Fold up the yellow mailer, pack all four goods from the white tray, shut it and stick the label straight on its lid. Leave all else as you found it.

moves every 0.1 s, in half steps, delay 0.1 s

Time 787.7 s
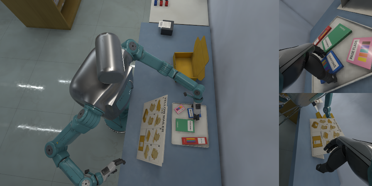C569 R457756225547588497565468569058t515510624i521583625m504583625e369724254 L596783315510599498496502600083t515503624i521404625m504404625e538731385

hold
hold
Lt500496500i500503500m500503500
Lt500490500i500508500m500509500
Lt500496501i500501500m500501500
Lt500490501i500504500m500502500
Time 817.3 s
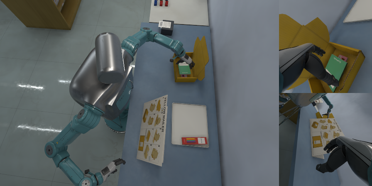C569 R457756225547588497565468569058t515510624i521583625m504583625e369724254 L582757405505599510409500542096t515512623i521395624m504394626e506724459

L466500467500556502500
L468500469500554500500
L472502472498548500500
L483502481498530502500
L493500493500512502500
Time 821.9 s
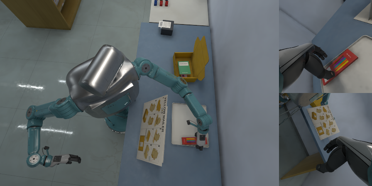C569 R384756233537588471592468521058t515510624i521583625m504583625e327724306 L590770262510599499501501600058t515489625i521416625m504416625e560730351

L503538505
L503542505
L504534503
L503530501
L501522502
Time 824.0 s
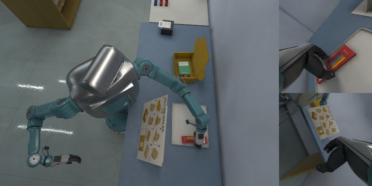C569 R384756233537588471592468521058t515510624i521583625m504583625e327724306 L591775263510599499501501600056t515490625i522421626m504416625e559732353

L500480496
Li500497500
L500500500
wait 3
L499500498
hold
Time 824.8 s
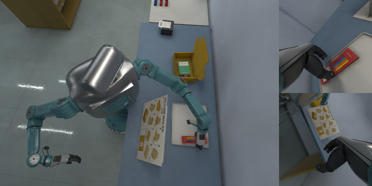C569 R384756233537588471592468521058t515510624i521583625m504583625e327724306 L590772263510599499501501600059t515490625i521416626m504416625e559731352

hold
hold
L499522503500502500500
L499540507500504500500
L499546507500506500500
L501538506
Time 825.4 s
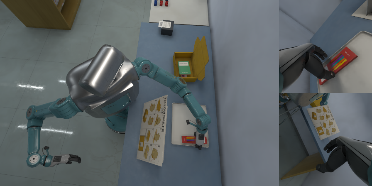C569 R384756233537588471592468521058t515510624i521583625m504583625e327724306 L590777263510599499503500600059t515490625i521416626m504416625e558733352

L500530504500502500500
L501524502
L500514500
hold
hold
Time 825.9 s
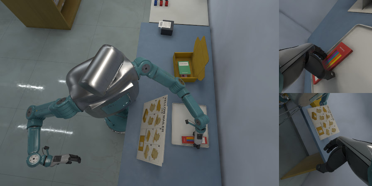C569 R384756233537588471592468521058t515510624i521583625m504583625e327724306 L590783264510599498504501600058t515490625i521417626m504417625e557734352

Lt500497500i500502500m500503500
Lt500492500i500508500m500508500
Lt500497500i500504500m500504500
Lt501492499i500505499
Lt501485498i500510499m500503499
Lt501480497i500513498m500506499
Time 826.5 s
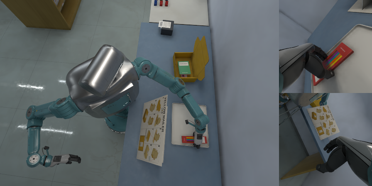C569 R384756233537588471592468521058t515510624i521583625m504583625e327724306 L590783264510599499504501600047t515484624i521422625m504422625e557734352

hold
Lt501483497i500513498m500508498
L499504503t501482497m500508498
L499486503
L501466502
L501442502
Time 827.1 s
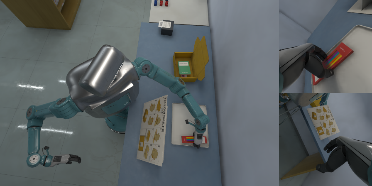C569 R384756233537588471592468521058t515510624i521583625m504583625e327724306 L590781264510599499504500600044t515483624i521424625m504423625e557734352

L499432507
L489438532
L479450563
L472464585
L469472593
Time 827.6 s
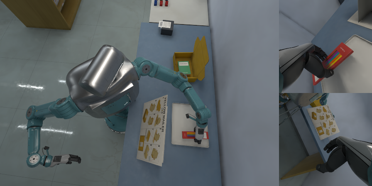C569 R384756233537588471592468521058t515510624i521583625m504583625e327724306 L587765276511599499504501600044t515483624i521424625m504423625e562729366

L467478593
L468478595
L469478593
L471478587e495438596
L474482575
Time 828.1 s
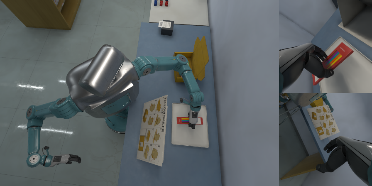C569 R384756233537588471592468521058t515510624i521583625m504583625e327724306 L579760298511599499504501600044t515483624i521424625m504423625e562721389

L478486560
L487490537
hold
hold
L500500500503500501500
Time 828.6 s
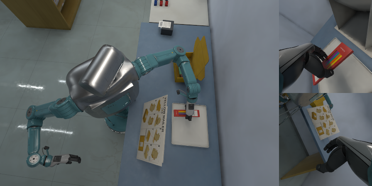C569 R384756233537588471592468521058t515510624i521583625m504583625e327724306 L575757308510599499504501600044t515483624i521424625m504423625e559713402

hold
hold
B500500502
Lt503481497i499511498 B500500510
B499500523
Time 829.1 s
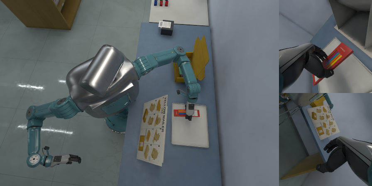C569 R385756232538588472592468522058t515510624i521583625m504583625e328724305 L576757310510599500503500600044t515483624i521424625m504423625e559713404

B499499536
B498499548
B498499558
Lt500481496 B498499565
B498499570
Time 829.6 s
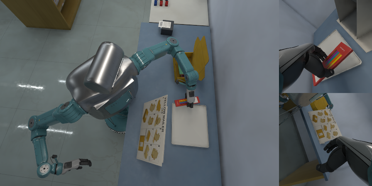C569 R408756225542588479586468539058t515510624i521583625m504583625e338724285 L580757338510599502484500599044t516483624i521424625m504424625e545713427

B498499573
L500500500 B498498573
B498498570
B498499565
B498499558
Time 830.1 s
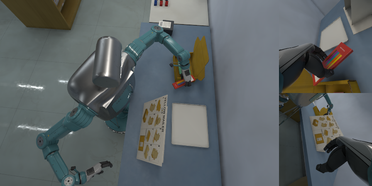C569 R439756222546588491574468559058t515510624i521583625m504583625e354724265 L578757374509599504460500592044t516483624i521424625m504424625e525713449

B498499549
B499500537
B499500524
B500500511
hold
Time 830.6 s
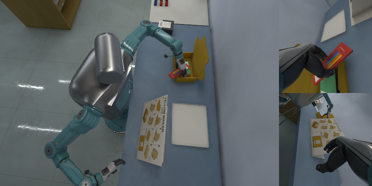C569 R457756225547588497564468570058t515510624i521583625m504583625e369724253 L572757395508600505447500585044t516483624i521424625m504424625e506713464

hold
hold
hold
L509500509500478500500
L519500521500456500500t500482496
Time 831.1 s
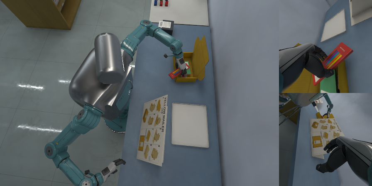C569 R457756225547588497564468569058t515510624i521583625m504583625e369724253 L573757395508599506442500582044t515483624i521424625m504424625e506713463

L524500526500444500500
L526498526500442498500
L528498527500442498500
L530500531500442500500
L535500538500442500500
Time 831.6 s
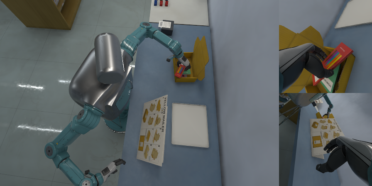C569 R457756225547588497564468569058t515510624i521583625m504583625e369724253 L579757402505599509412500547044t515483624i521424625m504424625e505716462

L540500545500444498500
L541500547500450498500
L540500543500458500500
L524498526502474500500
L509500509
